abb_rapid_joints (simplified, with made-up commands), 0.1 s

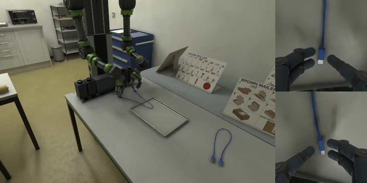R joints -18 5 79 39 -94 77, 435 -34 770, 0 0 -100, 51 -86 0, 22, tips 0 -20 146, 12 19 146, -12 19 147. L joints -4 -7 93 40 -88 86, 402 130 766, 0 1 -100, -9 -100 0, 21, tips 0 20 145, 12 -19 147, -12 -18 146. Torso joints 690. Base. Camera 1483 -526 1479, -73 46 -51, 52 85 3
T_ROB_R: MoveAbsJ [-17.8,5.4,79.3,39.2,-94.2,76.6], v10, fine, tool0;
T_ROB_R: g_MoveTo 21.9;
T_ROB_R: Set_thumb [0.0,-20.1,145.8];
T_ROB_R: Set_index [11.5,18.9,146.4];
T_ROB_R: Set_middle [-11.5,18.9,146.9];
T_ROB_L: MoveAbsJ [-3.8,-7.1,92.5,39.7,-87.5,86.0], v10, fine, tool0;
T_ROB_L: g_MoveTo 21.1;
T_ROB_L: Set_thumb [0.0,19.7,145.1];
T_ROB_L: Set_index [11.5,-18.6,146.5];
T_ROB_L: Set_middle [-11.5,-18.4,146.3];
Set_torso [690.2];
Set_base [0.0,0.0,0.0];

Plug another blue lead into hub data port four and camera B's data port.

T_ROB_R: g_MoveTo 21.7;
T_ROB_R: Set_thumb [0.0,-19.6,145.9];
T_ROB_R: Set_index [11.5,18.5,147.1];
T_ROB_R: Set_middle [-11.5,19.3,147.0];
T_ROB_L: MoveAbsJ [-3.4,-6.8,88.9,40.3,-84.9,83.3], v150, fine, tool0;
T_ROB_L: g_MoveTo 21.3;
T_ROB_L: Set_thumb [0.0,20.1,145.0];
T_ROB_L: Set_index [11.5,-18.5,147.2];
Set_base [0.2,-0.2,0.0];
